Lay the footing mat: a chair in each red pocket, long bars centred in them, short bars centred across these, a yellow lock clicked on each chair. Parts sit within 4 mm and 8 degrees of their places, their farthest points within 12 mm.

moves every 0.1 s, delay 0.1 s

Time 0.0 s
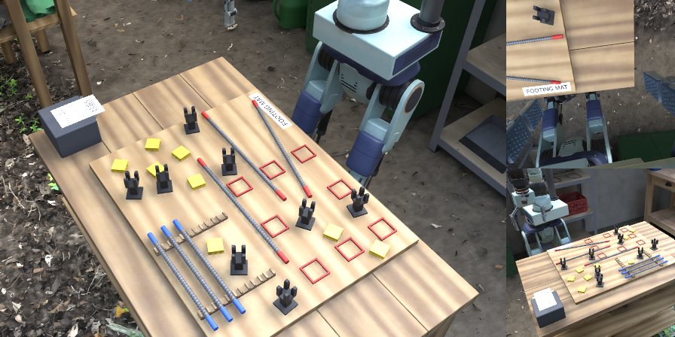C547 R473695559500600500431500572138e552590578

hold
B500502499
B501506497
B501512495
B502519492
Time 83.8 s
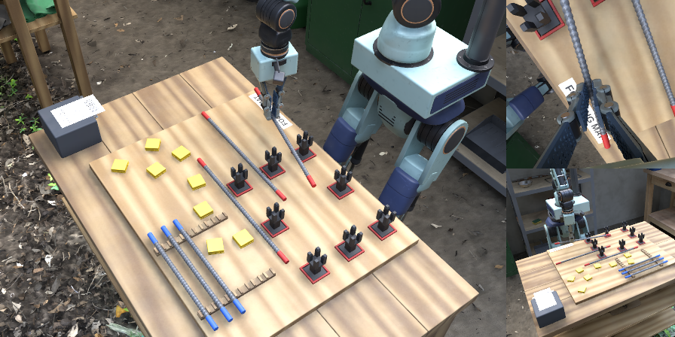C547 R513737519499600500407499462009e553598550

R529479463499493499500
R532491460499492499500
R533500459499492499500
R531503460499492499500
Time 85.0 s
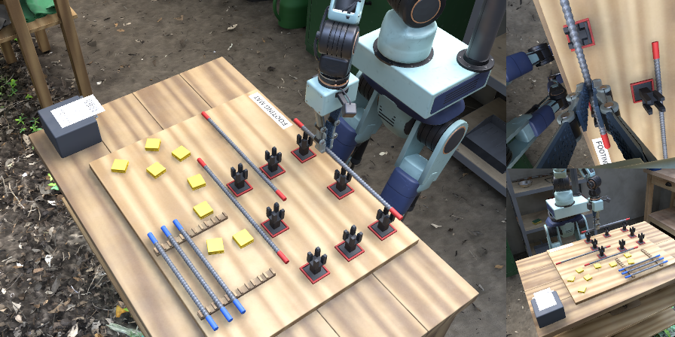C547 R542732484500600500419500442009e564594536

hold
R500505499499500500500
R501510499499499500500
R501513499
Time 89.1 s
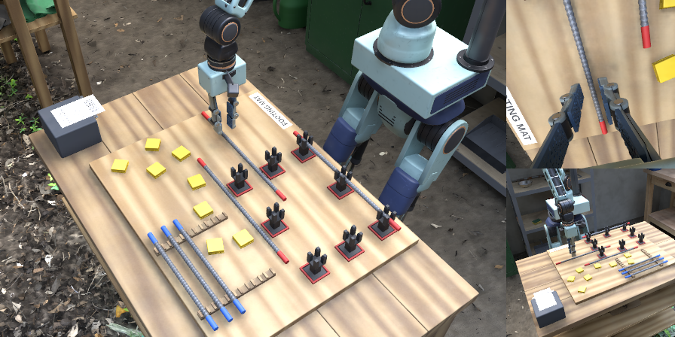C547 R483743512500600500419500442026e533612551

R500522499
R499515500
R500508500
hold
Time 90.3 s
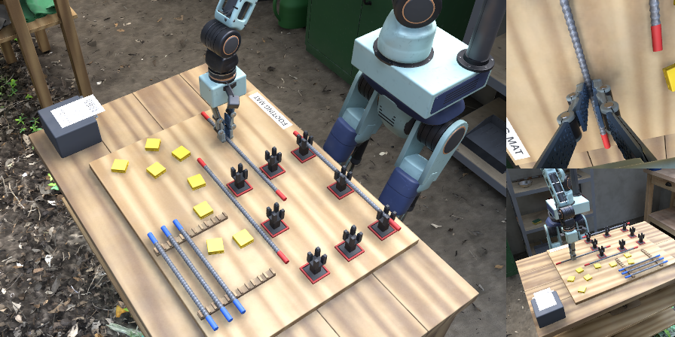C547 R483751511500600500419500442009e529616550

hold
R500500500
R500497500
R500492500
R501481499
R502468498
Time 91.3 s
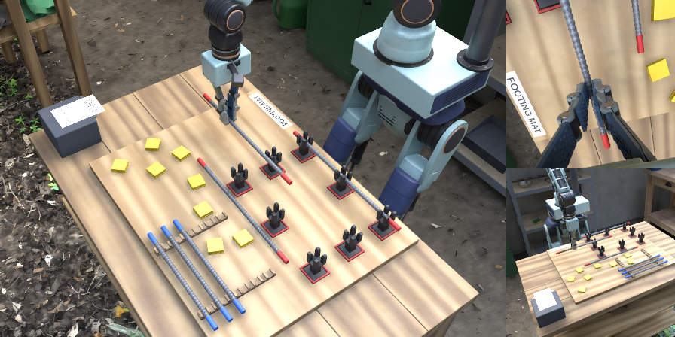C547 R487732508499600500419499442009e539607551

R529492468
R532498464
R534500463
R534500463
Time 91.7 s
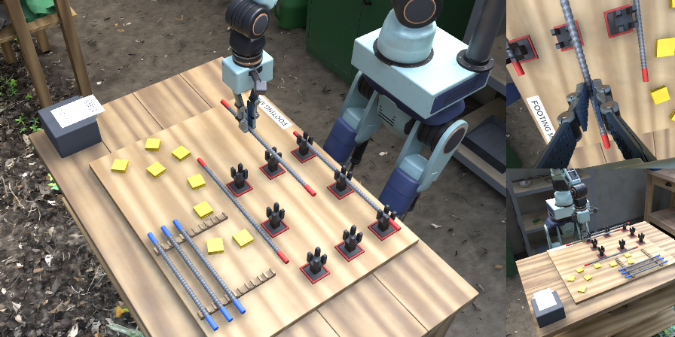C547 R500728495499600500419500442009e546602545

R533500465
R531500466
R529501469
R524502473
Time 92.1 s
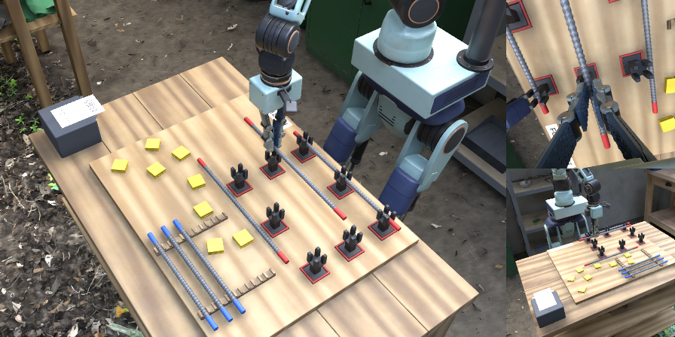C547 R514729480500600501419500442009e549601537

R519503479
R515504484
R510505489
R505506494
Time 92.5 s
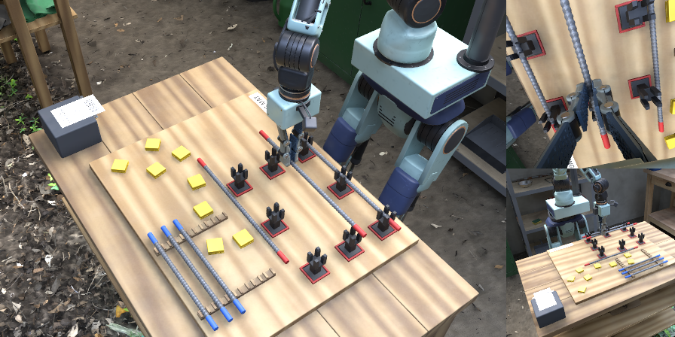C547 R522730471500600500419500442009e550602531

R502504498
hold
hold
hold
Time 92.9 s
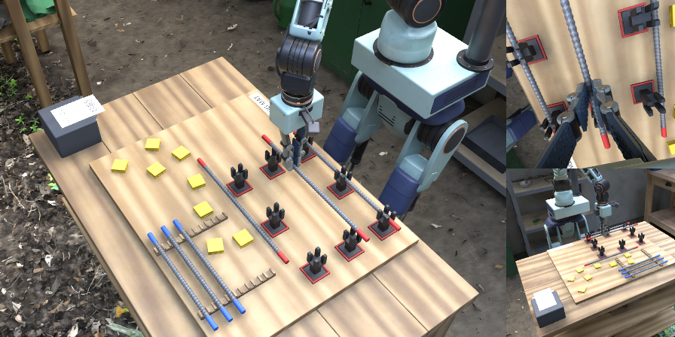C547 R523732470500600500419500442009e549603530

hold
R500504500
R500510500
R500513499
R500514500499500499500
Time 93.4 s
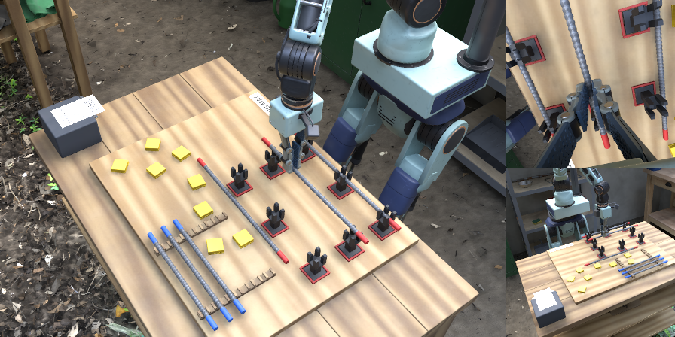C547 R523735470500600500419500442009e548603529

R500512500
R500510500
R501508500
R500505500
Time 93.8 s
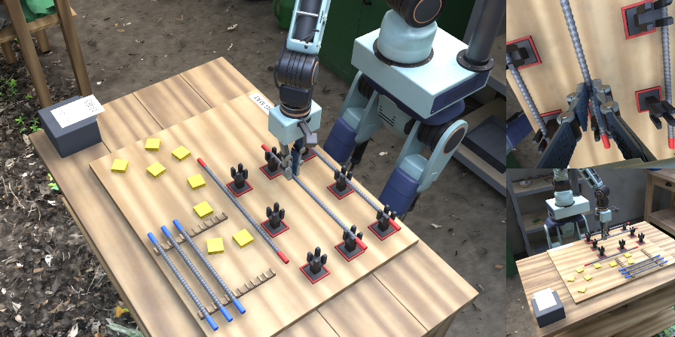C547 R523740470501600500419501442009e545606527

R500502500
hold
hold
R500500501500500500517
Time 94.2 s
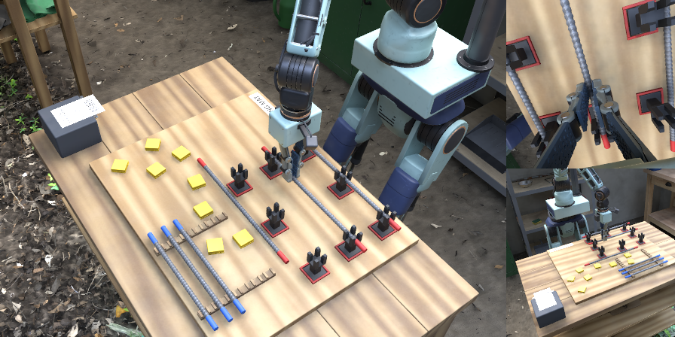C547 R523741470501600500419500442009e545607526

hold
hold
hold
R500499500
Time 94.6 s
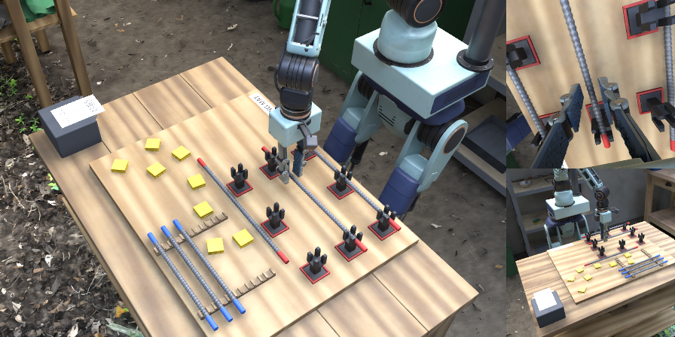C547 R523741470501600500419500442026e545607526

R500494500
R499488499
R494482494
R488480488
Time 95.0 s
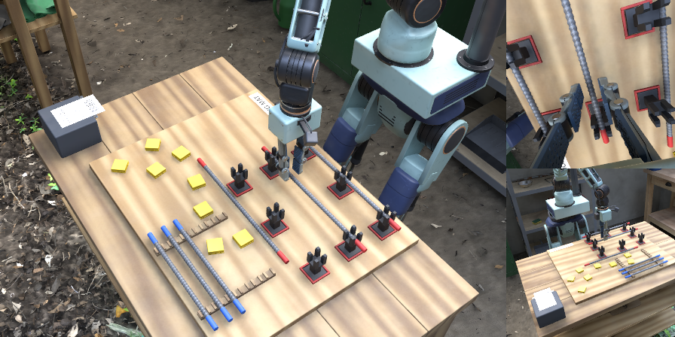C547 R523738470501600500419500442026e546605527

R479490480
R472503474
R470512471
R472515473e477526482
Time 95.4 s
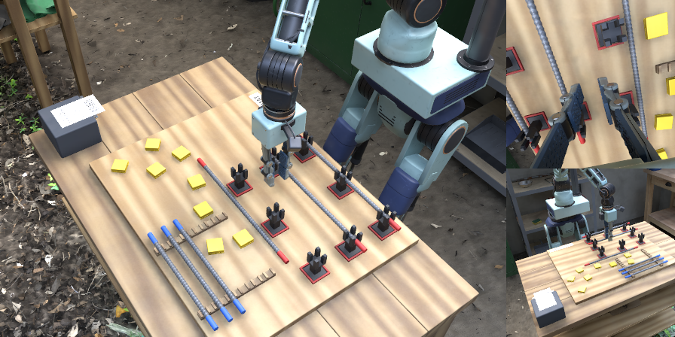C547 R513735460501600500419501442026e542609524

R475514476e480525484
R478513480499501501500e485521486
R483510484e490517489
R488507488
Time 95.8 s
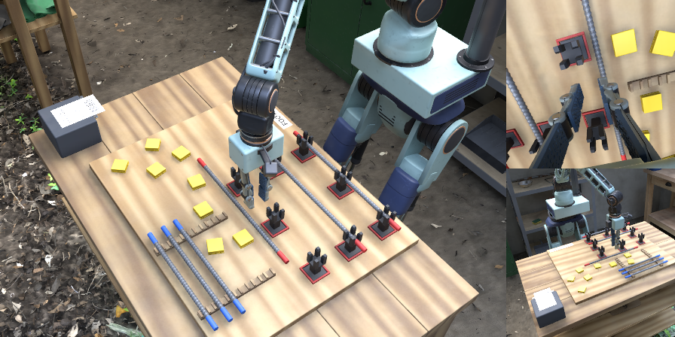C547 R503741450501600500418501442026e533620517

R492505491
R495503495
R498501498
R499500499
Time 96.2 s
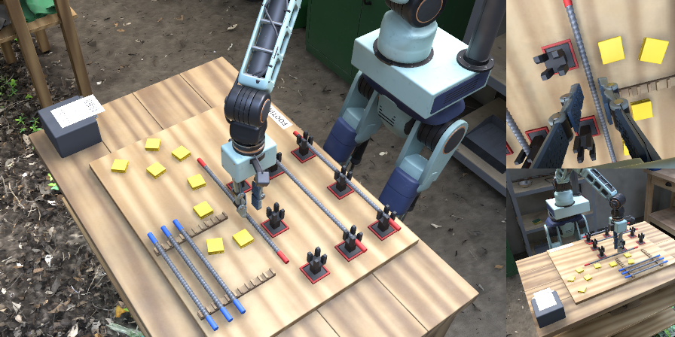C547 R500743447501600500418500442026e531625514

hold
hold
R500510500
R500519500
R500521500
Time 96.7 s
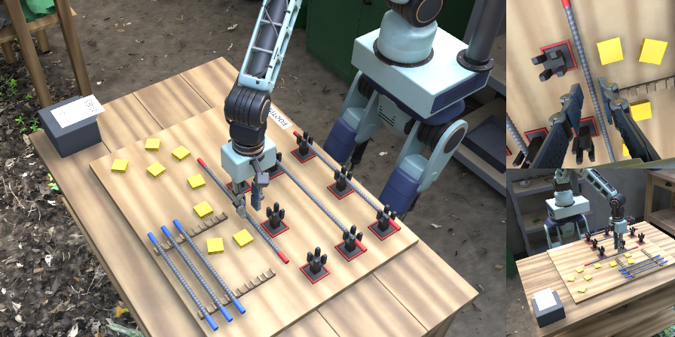C547 R500744447500600499418500442026e531625513

R500516500
R501509500
hold
R500502500500500500474
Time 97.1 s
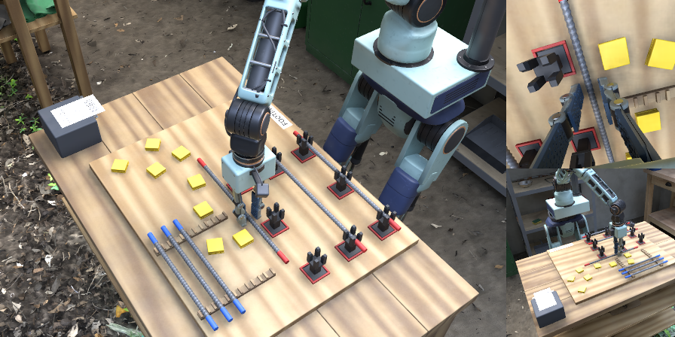C547 R500751447500600499418500442026e529629511

hold
hold
hold
hold
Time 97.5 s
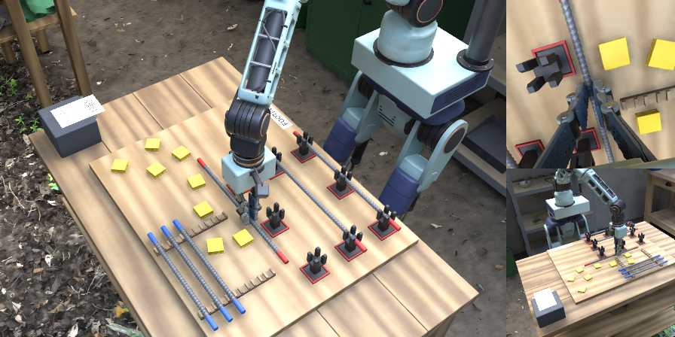C547 R500751447500600500418500442010e529629511

hold
R500500500
R500499500
R500496500
R500491500
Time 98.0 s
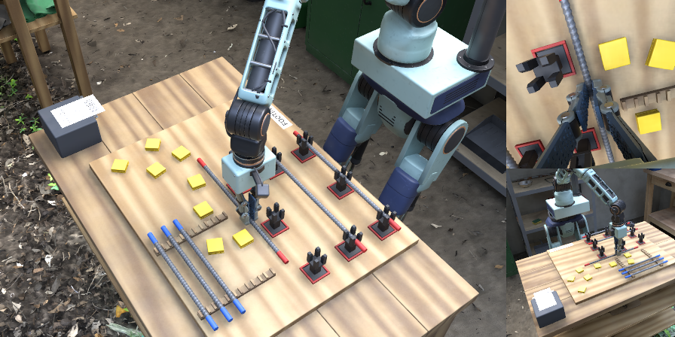C547 R500751447500600500418500442009e529629511

R501481499
R502468498
R506458496
R512455493
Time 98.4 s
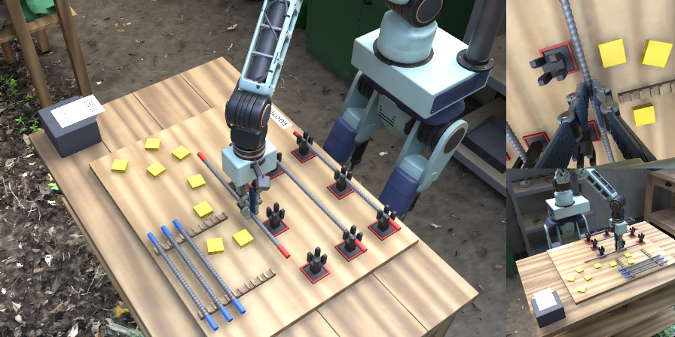C547 R500743446501600499418500442009e531625513

R520462487
R527476482
R530488479
R529497480
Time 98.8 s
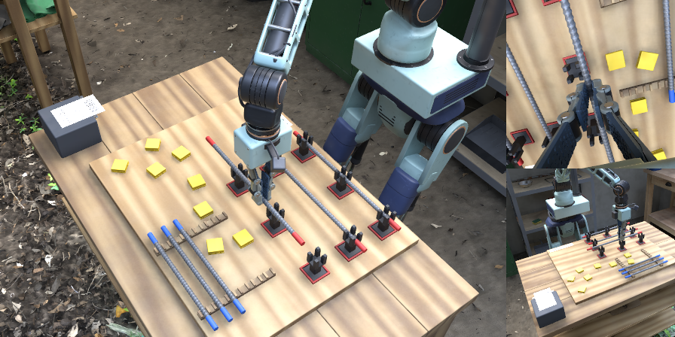C547 R508728442501600499418500442009e538617514

R523505485
R516511490
R509511495
R504508497
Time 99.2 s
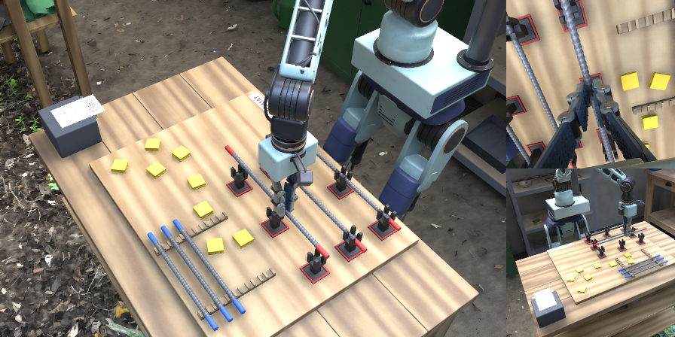C547 R519729435500600500418500442009e542617509

R501504499
R500502500
hold
hold
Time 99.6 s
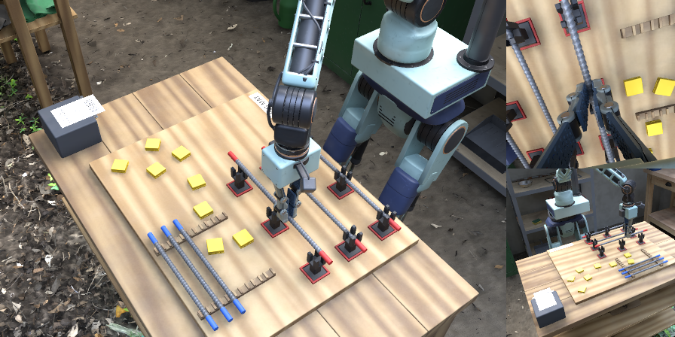C547 R520732434501600499418500442009e541618508

hold
R500504501
R500510501501499501500
R500514500
R500513500
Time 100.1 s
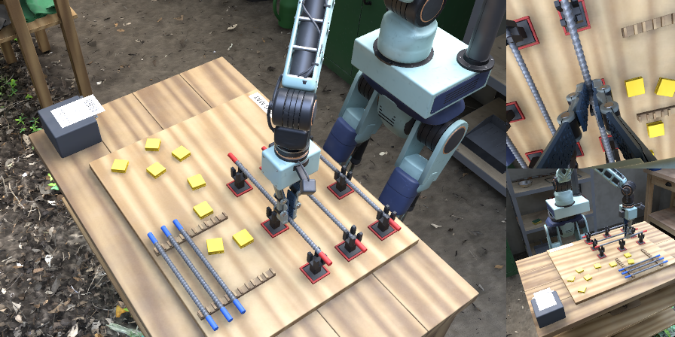C547 R520734434500600500419500442009e541619507

R500512501500500500500
R500510500
R500508500
R500505500
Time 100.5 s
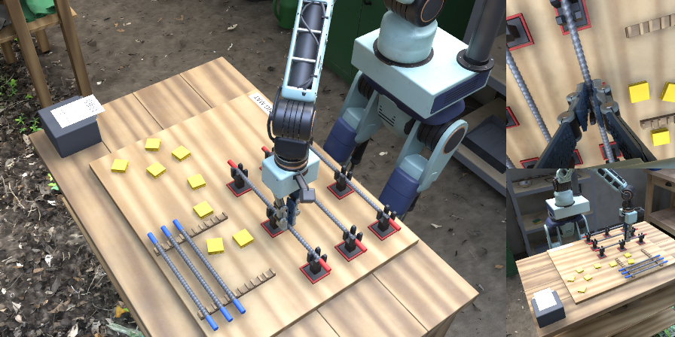C547 R520740434500600500419500441009e540622505

hold
hold
hold
R500500500500500500517
hold
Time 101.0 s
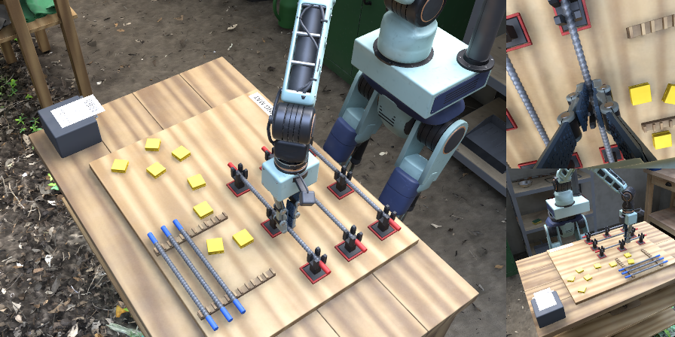C547 R520741434500600500419500441009e540622505

hold
hold
hold
hold
